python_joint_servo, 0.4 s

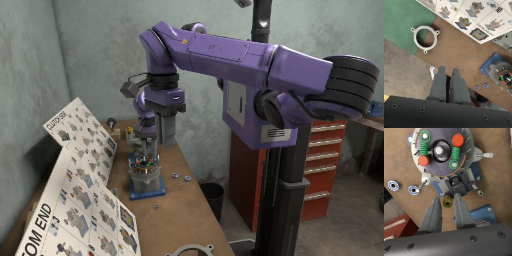R joints 143 -14 23 100 7 -47 144, 466 -42 111, 0 0 -100, 98 -19 0, 26. L joints 155 68 46 112 -21 -124 -71, 420 330 317, 0 0 -100, 48 -88 0, 13. Torso joints 784. Base. Camera 451 849 534, -16 -93 -34, -98 18 -1
right.servo_j([2.494, -0.250, 0.409, 1.749, 0.123, -0.826, 2.518])
right.gripper.move(0.026)
left.servo_j([2.706, 1.187, 0.808, 1.954, -0.370, -2.156, -1.246])
left.gripper.move(0.013)
torso.move(0.784)
base.move(0.000, 0.000, 0.000)

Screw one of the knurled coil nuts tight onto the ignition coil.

right.servo_j([2.441, -0.141, 0.485, 1.750, -0.094, -0.850, 2.103])
left.servo_j([2.706, 1.184, 0.808, 1.953, -0.369, -2.155, -1.246])
